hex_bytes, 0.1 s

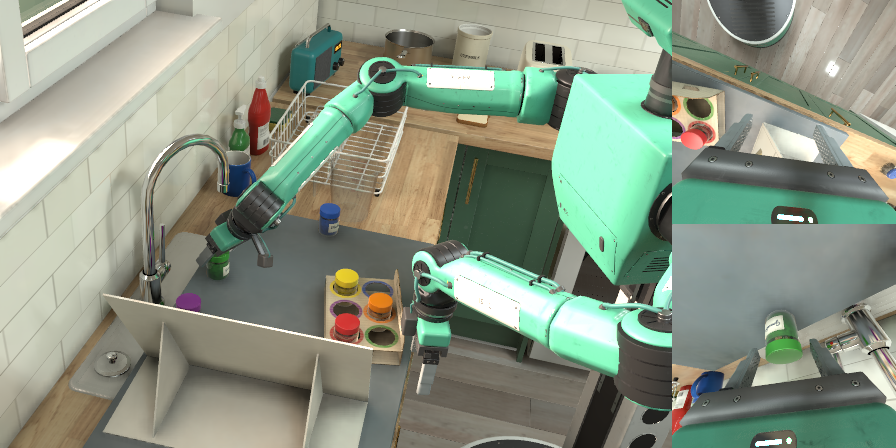R -160 988 1358, -43 83 35, -64 -1 -77, 74. L 228 907 969, -1 100 0, 2 0 -100, 90. Base. Camera 1071, 5 55 83, 100 -9 0

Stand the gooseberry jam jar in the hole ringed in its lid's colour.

8047FF7F8813801815AC68008008008008008002E5800800800
